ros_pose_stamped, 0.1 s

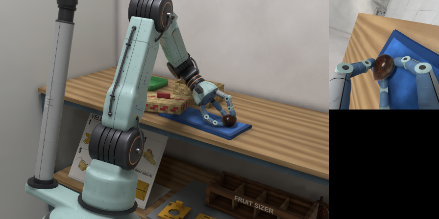R 387 -126 34, -8 -82 -57, 4 56 -82, 43, tips 0 -28 146, 26 15 146, -26 15 146. Base. Camera -813 -689 536, 78 53 -34, 57 -82 4
pose: {position: {x: 0.3872, y: -0.1261, z: 0.0341}, orientation: {x: -0.036, y: -0.884, z: 0.466, w: 0.024}}
gripper: {position: 0.0426}
thumb: {thumb_x: 0.0000, thumb_y: -0.0277, thumb_z: 0.1462}
index: {index_x: 0.0265, index_y: 0.0146, index_z: 0.1461}
middle: {middle_x: -0.0259, middle_y: 0.0150, middle_z: 0.1461}
base: {forward: 0.0000, left: 0.0000, turn_left: 0.000}

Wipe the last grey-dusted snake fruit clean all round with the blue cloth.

pose: {position: {x: 0.3867, y: -0.1265, z: 0.0346}, orientation: {x: -0.036, y: -0.884, z: 0.466, w: 0.024}}
gripper: {position: 0.0277}
thumb: {thumb_x: 0.0000, thumb_y: -0.0176, thumb_z: 0.1430}
index: {index_x: 0.0125, index_y: 0.0076, index_z: 0.1411}
middle: {middle_x: -0.0132, middle_y: 0.0079, middle_z: 0.1417}
base: {forward: 0.0000, left: 0.0001, turn_left: 0.000}
